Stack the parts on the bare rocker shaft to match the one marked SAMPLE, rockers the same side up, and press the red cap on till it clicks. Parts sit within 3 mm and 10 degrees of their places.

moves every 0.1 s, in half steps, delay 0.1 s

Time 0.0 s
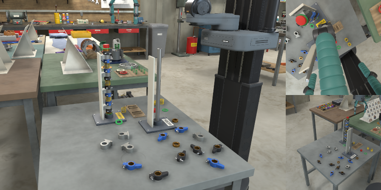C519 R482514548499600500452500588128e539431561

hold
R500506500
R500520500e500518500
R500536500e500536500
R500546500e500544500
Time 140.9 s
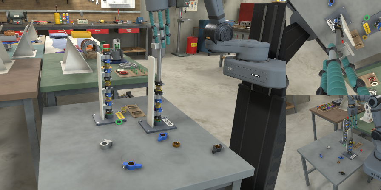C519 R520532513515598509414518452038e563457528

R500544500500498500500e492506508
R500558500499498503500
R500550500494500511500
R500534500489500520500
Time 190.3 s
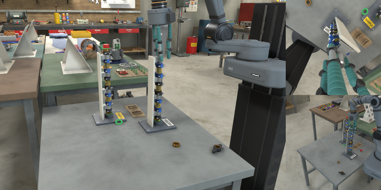C519 R521547512507600501402507480038e567456532

hold
R498504501499500503500
hold
hold
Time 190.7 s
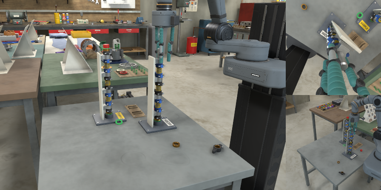C519 R521549512500600500402500481038e571455534

R497500499500498500512
hold
hold
hold
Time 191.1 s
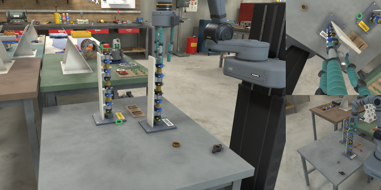C519 R520549512500600500402500480046e571455534

R504498500
R524486500
R546474502500498500500
R567480504500488500500
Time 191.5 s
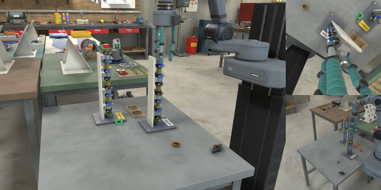C519 R523548512500600500402500480050e574454535

R580498503500472500540
R583524501500444500500
R585546500500420500500
R581556500499410498500e523500534
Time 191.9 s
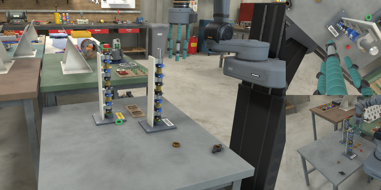C519 R539547512498600500410498457058e587452541

R575558498499408498500e507500532
R570556496499408498500e503502516
R565554489497408497500e503502503
R559550481498408496500e503508488
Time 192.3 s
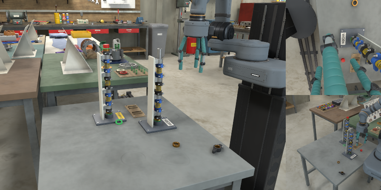C519 R556560512498600499459498409090e591453547

R554548474498408496500e501510473
R556550469498406496500e493510457
R549552457499408498500e483512444
R546566439502420499500
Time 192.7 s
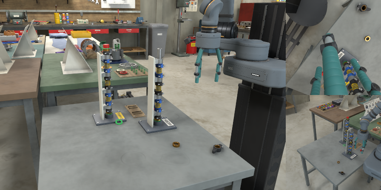C519 R569571507500600499528499404090e590454541

R547580427503434501500
R535584420501454502500
R517584412501474502500
R493584407500488500500
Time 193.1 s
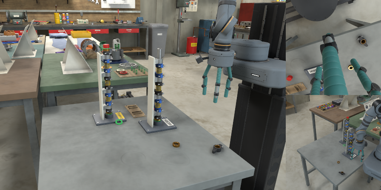C519 R578588492498600502572502431090e586462517

R476580404498496501500e467568379
R466574406496500500500e461566395
R462568412495504498500e461568419
R465556430e468558442
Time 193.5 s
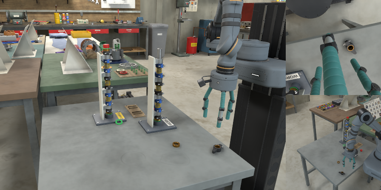C519 R575605472498600502576503435090e580476491

R476544449496504500500e479546461
R485526471
R493508490496502500500
hold
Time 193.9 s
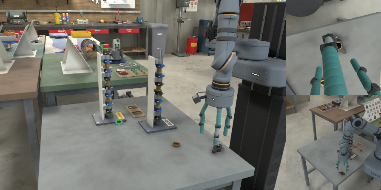C519 R570615461500600501575501434090e574486481

hold
R497522499
R497542499
R498546501
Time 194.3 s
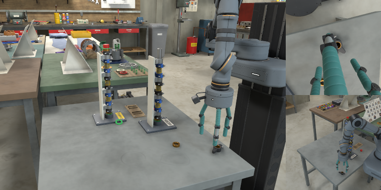C519 R569617460500600500575500434090e574488481

R499538498
R500528500
R500518500500500500485
hold
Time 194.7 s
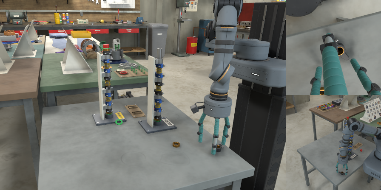C519 R569625460500600500575500433090e573495477

hold
hold
hold
hold
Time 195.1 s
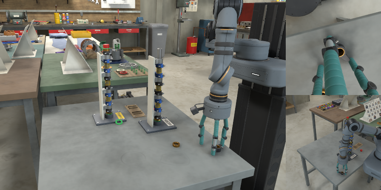C519 R569626460500600500575500433078e573496477

R498496501500500500494
R495468504500504500500
R486438508500512500500
R465414520498528501500
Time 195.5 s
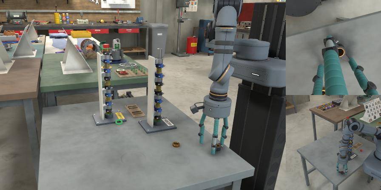C519 R569623461500600500574500433077e572493478

R444402533499546498505e474424581
R438396542499556498500e476424591
R439394546500560500500e487426591
R447390545502562499500e501432593
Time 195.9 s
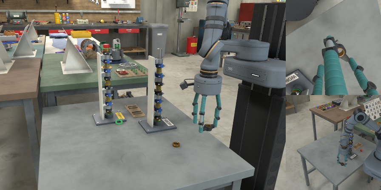C519 R558602467500600498550498413077e568477494

R454388544502562499500
R454386546500562500500
R458388549500562500500
R458388549502562499500
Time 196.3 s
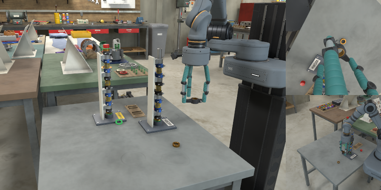C519 R547577477500600497505497400077e570463515

R456388550502562499500
R454388550502560499500
R455390552502560499500
R457392551502562499500
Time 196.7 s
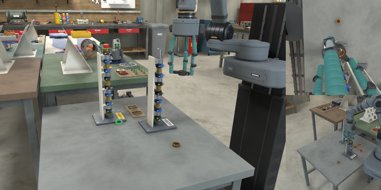C519 R538552489499600496459496409077e576456531

R456398550504560498500
R452420551504554498500
R449450553504550498500
R455484552504542498500
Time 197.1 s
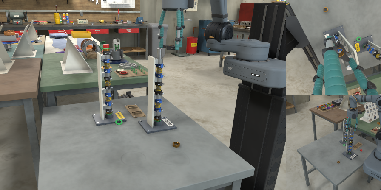C519 R528531500499600498424498435077e577454536

R466508547504532498500
R480512530502518499500
hold
hold
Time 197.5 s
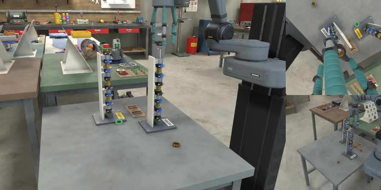C519 R520530510501600500410500456077e573455537

R501498497
hold
hold
R502506510
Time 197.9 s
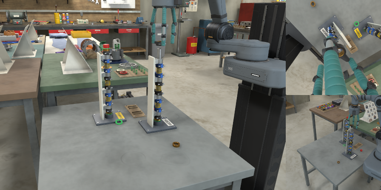C519 R520530510500600500410500456077e573455537

R504510520500502500500
R504510520
R502510514500502500500
R500512504
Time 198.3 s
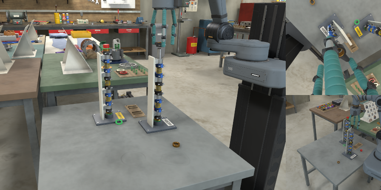C519 R521532513500600500410500457077e574455539

R500514500
R500518500
R501522502
R500532500
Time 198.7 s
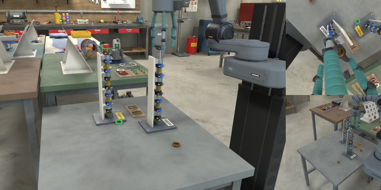C519 R521535514500600500410500457076e574455539

R500538500
R499536498
R500528500e495508504
R500514500
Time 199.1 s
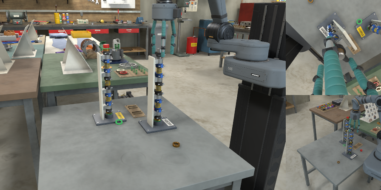C519 R521543514500600500409500458076e572456539

R500504500
hold
hold
R500502500500500500520
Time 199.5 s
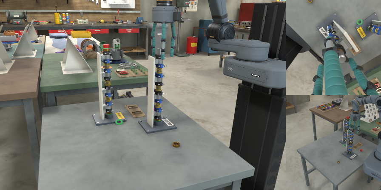C519 R521545514500600500409500457076e572457539

hold
hold
hold
hold
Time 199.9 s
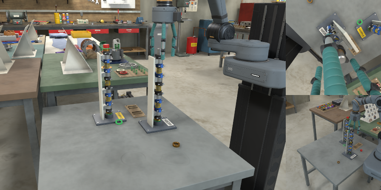C519 R521545514500600500409500457092e572457539

hold
R505486502
R515462504
R534460507
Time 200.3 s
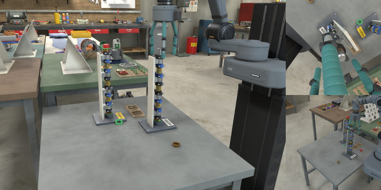C519 R522543514500600500410500457096e573456540

R555478511
R562514502502502499460
R555552481501502497460
R544582461501502497460
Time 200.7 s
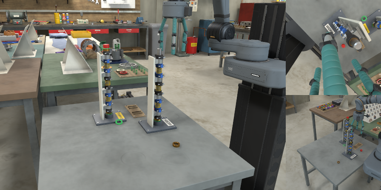C519 R533542515499600500409499458095e582454544

R537602445499500498460
R529610435499498498465
R520610430
R509610424
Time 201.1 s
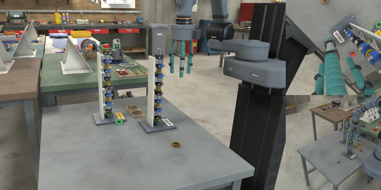C519 R541564502501600501409501458063e577455536

R500610424498498501500e442550412
R495610424
R493610423
R487608420496502502500
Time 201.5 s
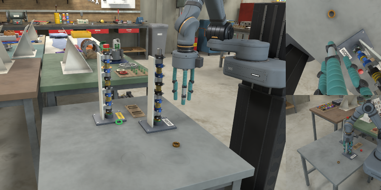C519 R541589486501600502409502458050e564466515

R482604423
R482590434
R484570448495500504500
R488546466
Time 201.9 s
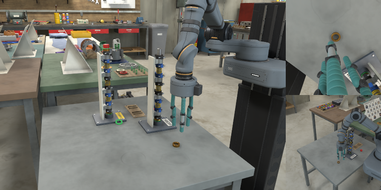C519 R538610470501600501409502458050e554484494

R494520485
hold
hold
R497520499
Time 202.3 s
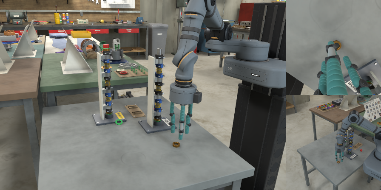C519 R537615467500600500409500459050e552489490

R498542501
R498546501
R499538498
R500526500
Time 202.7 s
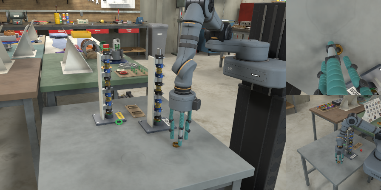C519 R537623467500600500409500458050e551494488

R500516500500500500484
hold
hold
R500500500
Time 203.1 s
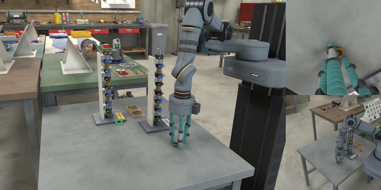C519 R537626467500600500409500459040e550498486

hold
hold
R500496500500500500494
R500468500
R499436503e516452526
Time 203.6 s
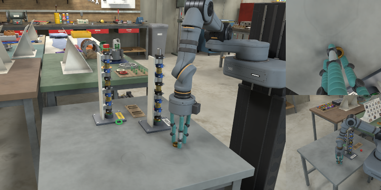C519 R537625467500600500409500459035e550497487

R494404511500502500500e522430545
R486384523500504500505
R479378533502504499500
R475380539501504497500
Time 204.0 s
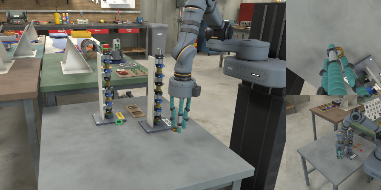C519 R535606470499600499408499460034e554482496

R477380543501504497500
R480378544504504498500
R486378543504504498500
R489378540502504499500
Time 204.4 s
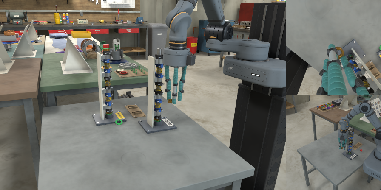C519 R530578479500600499407499462034e560466512

R491376541502506499500
R493376544
R489380546504504498500
R483388551504504498500
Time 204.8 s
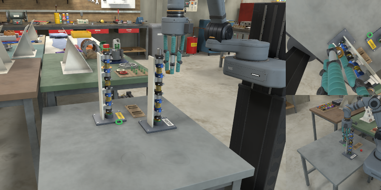C519 R528551488500600499406499465034e570456526

R469408555
R459432557502500499500
R464466559
R476494556
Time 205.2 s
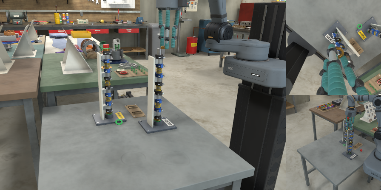C519 R523530500500600499406500467034e572455532

R487504536
Re498506510
hold
hold
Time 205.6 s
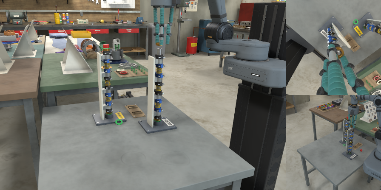C519 R519529508500600500406500466034e571455535

hold
hold
R503506512
R505510522
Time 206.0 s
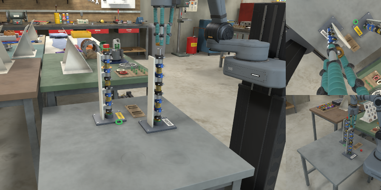C519 R519530508500600500406500466034e571455535

R505510522
R504508514
R502510506
R501514502
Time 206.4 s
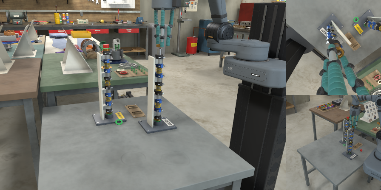C519 R520532512500600500406500467034e573455538

R500518500
R500524500
R500528500
R500528500
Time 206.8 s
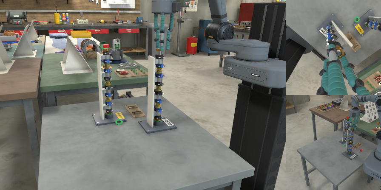C519 R520537512500600500406500467034e573455538

R500516500
hold
hold
hold
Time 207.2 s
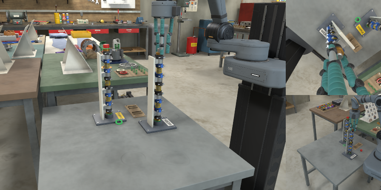C519 R520540512500600500406500467034e572456538

hold
R500500500500500500513
hold
hold
hold
